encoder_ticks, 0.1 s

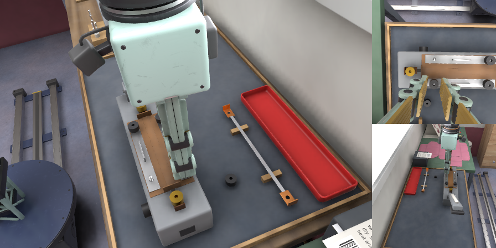R joints 41 45 104 0 31 145, 610 -506 888, 0 0 -100, 12 99 0, 28. Torso joints 150. Camera 562 -781 1245, 16 67 -72, 94 -34 -11
2516,2558,3235,2048,2399,3703,28,150

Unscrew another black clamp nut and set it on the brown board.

2516,2558,3235,2048,2399,3734,28,150
